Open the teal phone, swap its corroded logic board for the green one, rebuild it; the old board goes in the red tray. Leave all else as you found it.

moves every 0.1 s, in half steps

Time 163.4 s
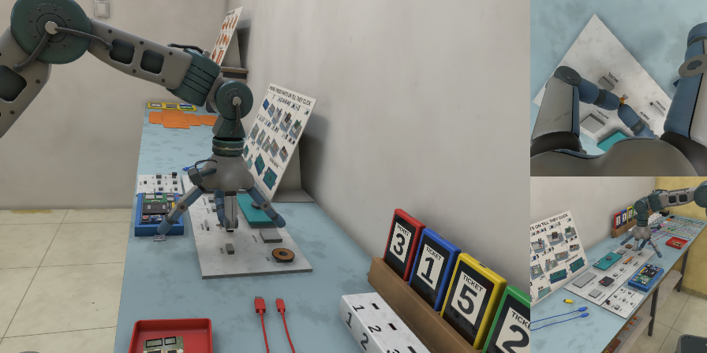C518 R488589422503600496471505596004t500489627i617500644m500512628r380500642e423502396

R425496585
R422500591
R421500589
R419500591e473496530
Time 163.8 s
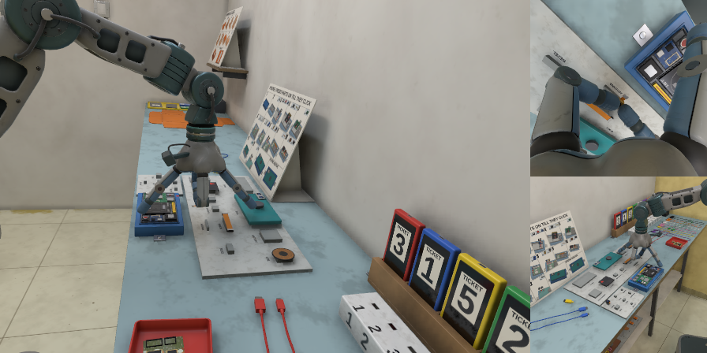C518 R471589440503600495471505596004t500489627i616500644m500512628r380500642e415498402

R421500589
R426502583
R433506576
R452514555
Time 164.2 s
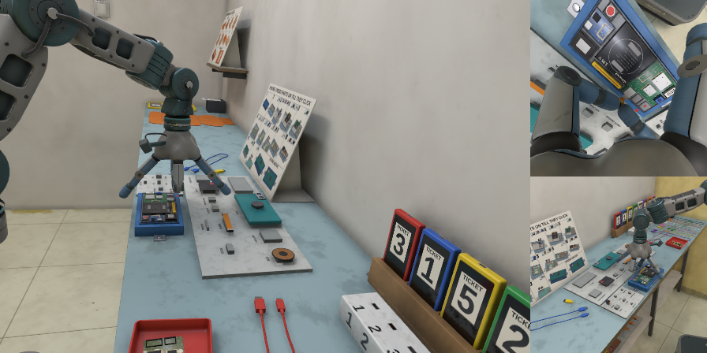C518 R455589458503600495471506596004t500489627i616500644m500512628r380500642e411498409

R473522533501500502500
R489522515
R495518504
R500512500
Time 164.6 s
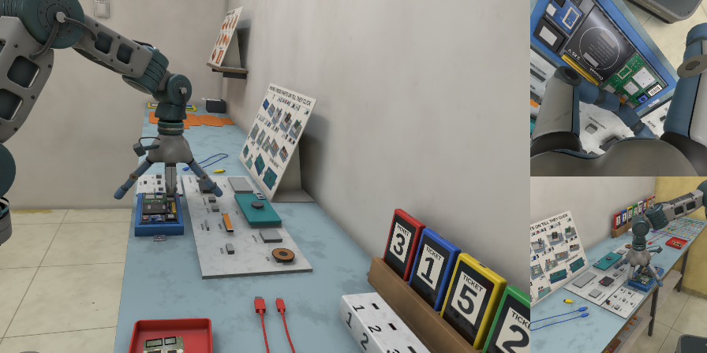C518 R451593462503600495471505596004t500489627i616500644m500512628r380500642e411499412

R502510499
R500508500t500501500m500498498
R500506500
R500504500
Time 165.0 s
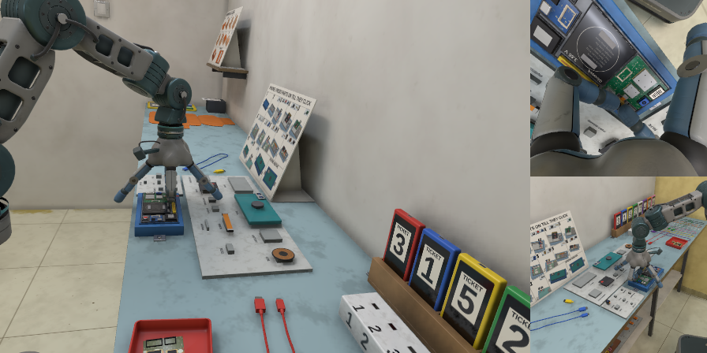C518 R451595462502600496471505596004t500489627i616500644m500512628r380500642e411499413

R500504500
R500504500
R500504500
hold
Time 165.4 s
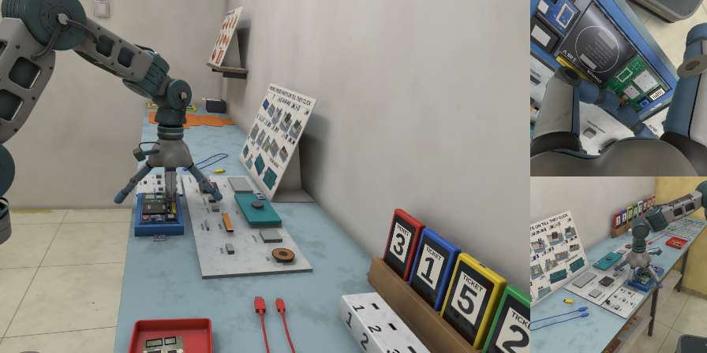C518 R451596462503600496471505596004t500489627i616500644m500512628r380500642e411499413

R500506500
hold
hold
hold
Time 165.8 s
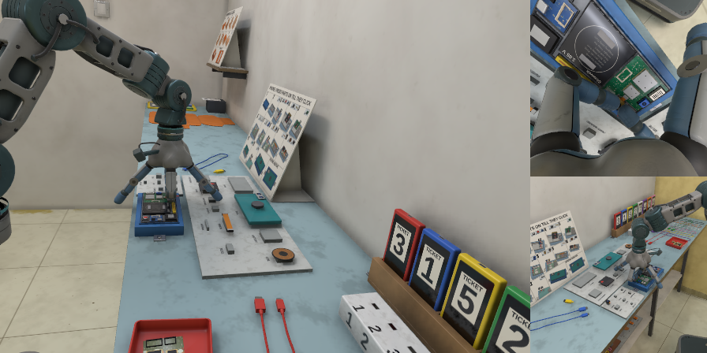C518 R451596463503600496471505596004t500489627i616500644m500512627r380500642e411499413

R500502497
R500500497m500499500
Rt500501500
R500500500t500499500m500501500
R500500500t500498500m500502500
hold
Rm500501500
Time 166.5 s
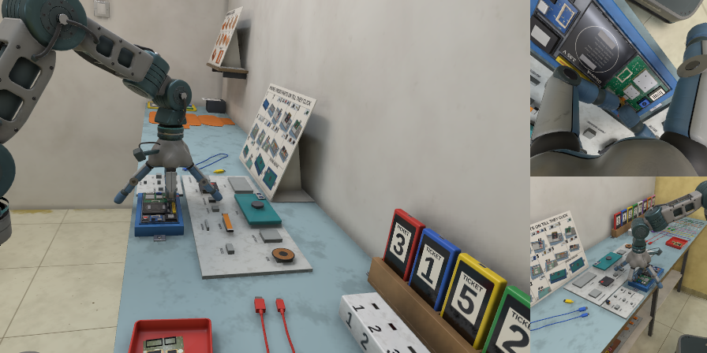C518 R451596462502600495471505596007t500488627i616500644m500514628r380500642e411499413

Rt500499500
R500496500
R498490504t500499500
R494480531i503500498r498500499
R489472561500500497500t500499500i505500496m500501500r497500497
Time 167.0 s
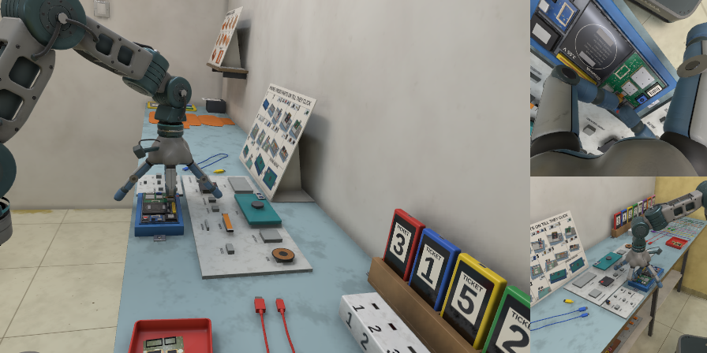C518 R451594465503600496471505596008t500487627i617500644m500514628r380500642e411499414

R483480595t500499500i506500495
R478492617500500497500r497500497
R477500631502500496500i503500497e504534596
R474500631502500493500e497540596
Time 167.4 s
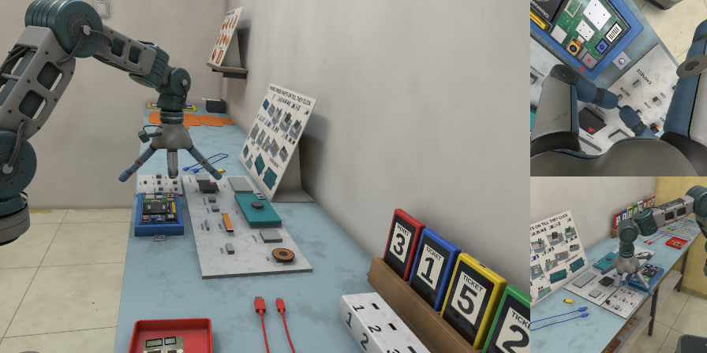C518 R446591488505600496471505596010t500486627i623500640m500514628r377500639e411503430

R475500620r499500499e494536593
R479504606502500496500i501500499
R486508577
R492508546
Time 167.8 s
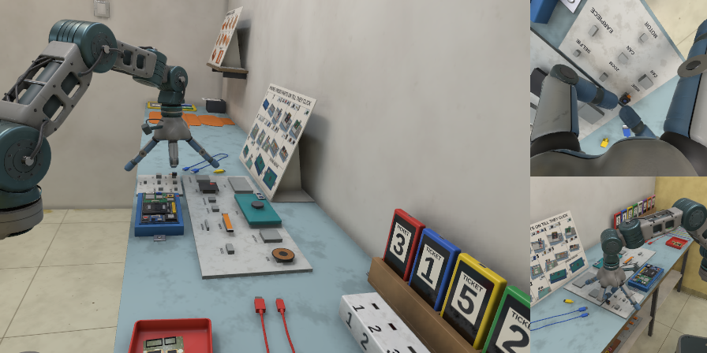C518 R442592510507600496472506596010t500486627i624500638m500514628r376500638e410510448

R498506520503500497500
hold
R500500500
hold
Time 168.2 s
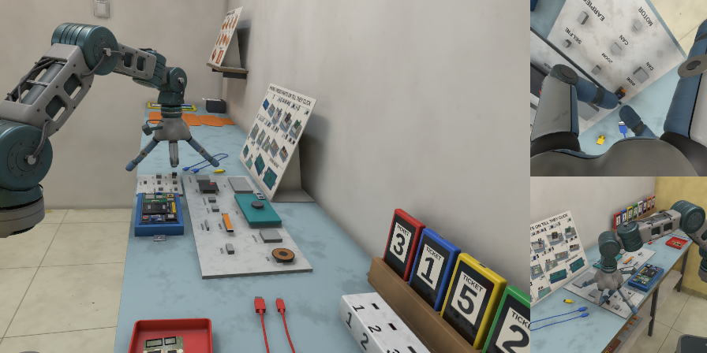C518 R441593513508600497472505596010t500486627i624500638m500514628r376500638e410511450

R500502500
R500510500
R500520500500498500500
R500522500
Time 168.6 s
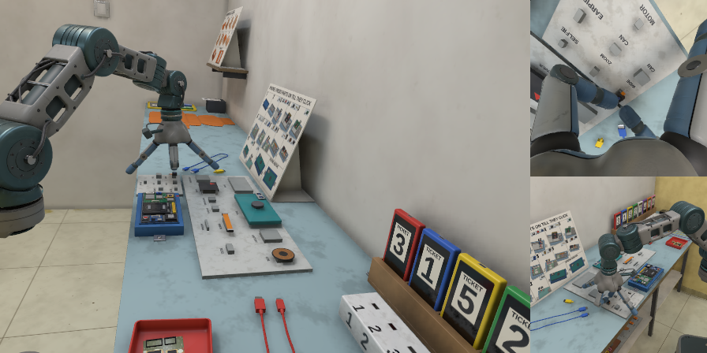C518 R441596513508600497471505596010t500486627i624500638m500514628r376500638e410512450

R500518500
R500512500
R500510500
R500506500
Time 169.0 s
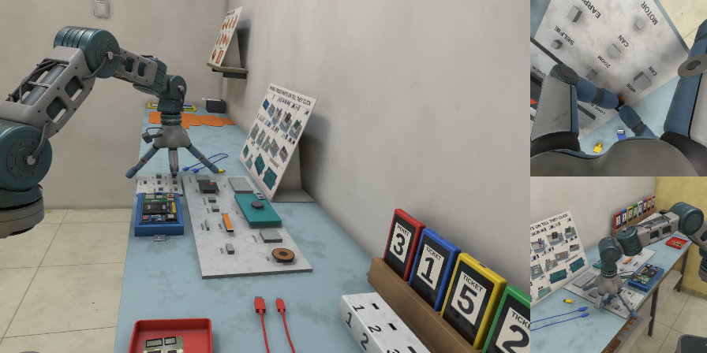C518 R441598513508600497471505596010t500486627i624500638m500514628r376500638e410513451

R500504500
R500502500
hold
Rt500505500m500495500
hold
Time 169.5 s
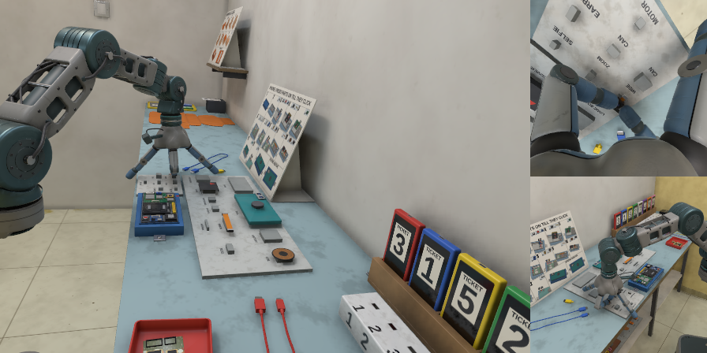C518 R441599513508600497471505596008t500487627i624500638m500514628r376500638e410513451

Rt500505500m500495500
Rt500501498m500499498
Ri499500501r501500501
Ri498500502r502500502
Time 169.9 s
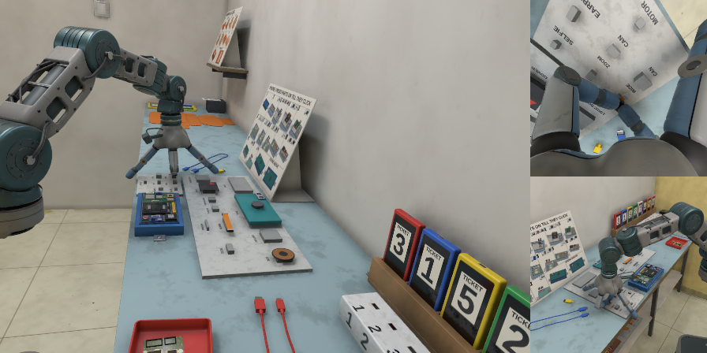C518 R441598513508600497471505596006t500488628i624500638m500513628r376500638e410513451

Rt500501499
Ri498500502r502500502
hold
hold
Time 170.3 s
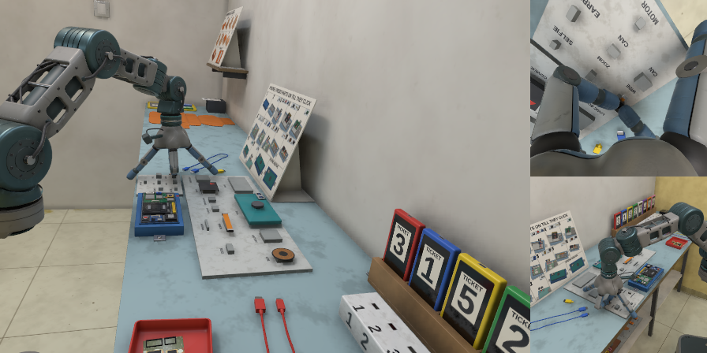C518 R441599513508600497471505596006t500488627i621500640m500513628r378500640e410513451

hold
R500498500
R500496500
hold
R500496500
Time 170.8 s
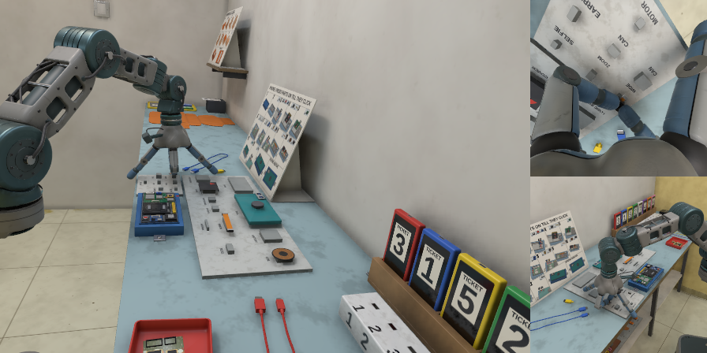C518 R441598513508600497471505596006t500488627i621500641m500513628r379500641e410513451

R500494500
R500490500
R500484500
R500480500
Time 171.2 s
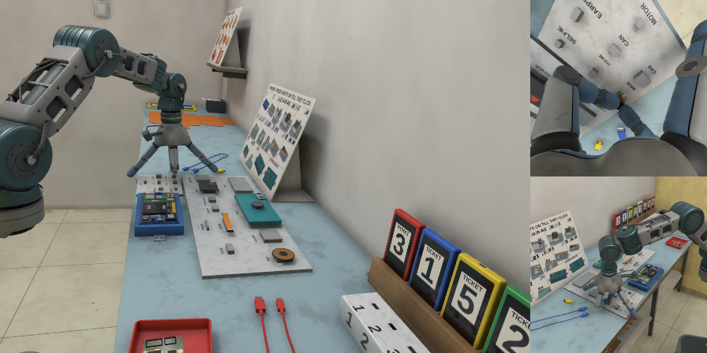C518 R441596513508600497471505596006t500488627i621500641m500513628r379500641e410512451

R500486500
R500494500
hold
hold
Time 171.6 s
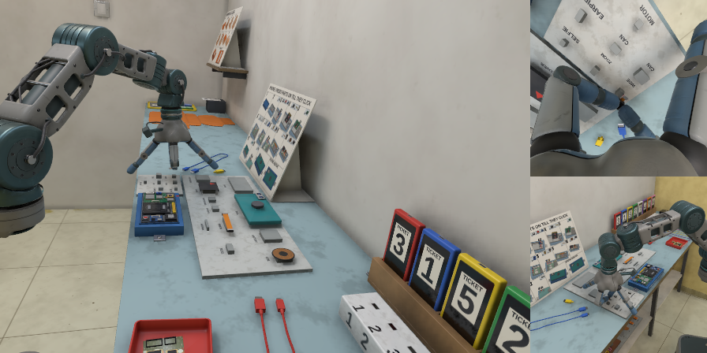C518 R441594513508600497471505596006t500488627i621500641m500513628r379500641e410511450

R501490489m500498499r501500501
R505482472i499500501
R511482439
R517490411r501500501
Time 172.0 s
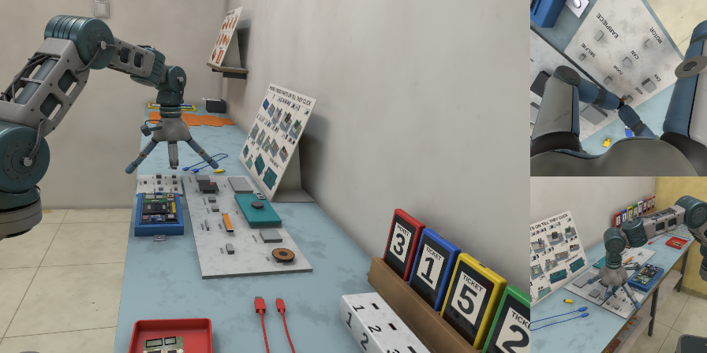C518 R442592507508600497471505596006t500488627i621500641m500513628r379500641e410508444

R520494387i499500501
R521498376498502501500
R521498376
R519500385e494478414
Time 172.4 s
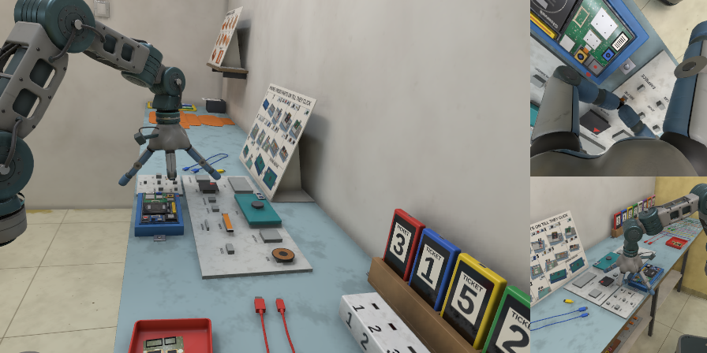C518 R448591479509600498472505596006t500488627i620500642m500513628r380500642e409500424

R515506412e495490434
R511510441
R505514472
R501514492
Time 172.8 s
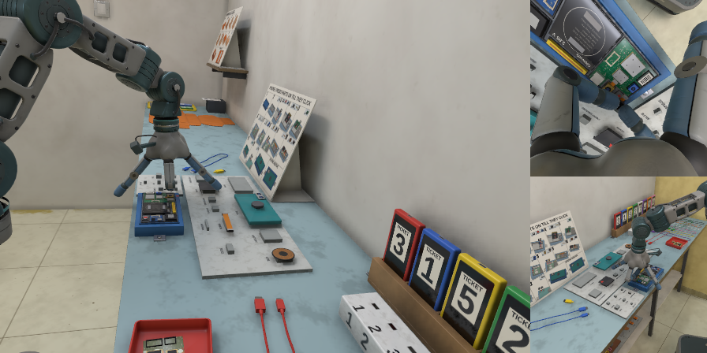C518 R450593468508600497472505596006t500488627i620500642m500513628r380500642e409499414

R499514498
R500512500
R500508500
R500506500
